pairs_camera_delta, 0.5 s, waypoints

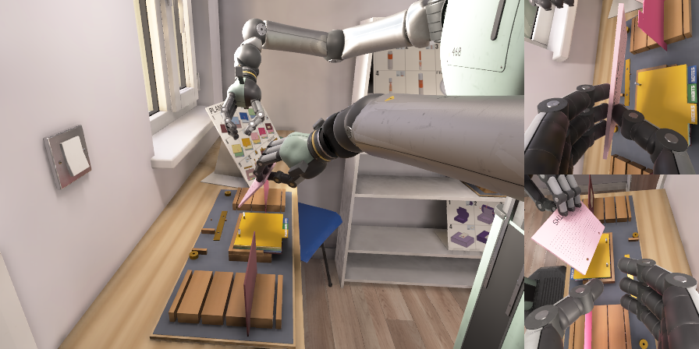R -54 -116 817, -6 92 -38, -100 -3 7, 16, tips 0 -18 144, 23 16 146, 0 16 146, -23 16 146. L 16 -4 669, -58 29 76, 68 69 25, 0, tips 0 8 143, 23 -8 146, 0 -7 146, -23 -7 146. Base. Camera 455, 0 -92 -38

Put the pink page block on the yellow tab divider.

R: position x=+0 y=+0 z=+0 grip=+1 thumb thumb_x=+0 thumb_y=+0 thumb_z=+0 index index_x=+0 index_y=+1 index_z=+0 ring ring_x=+0 ring_y=+1 ring_z=+0 | L: position x=+23 y=+50 z=+36 rotation rx=-2.7 ry=-19.1 rz=+17.1 grip=+1 thumb thumb_x=+0 thumb_y=-26 thumb_z=-16 index index_x=+0 index_y=+15 index_z=-7 middle middle_x=+0 middle_y=+16 middle_z=-8 ring ring_x=+0 ring_y=+17 ring_z=-8 | base forward=+0 left=+0 turn_left=+0.0
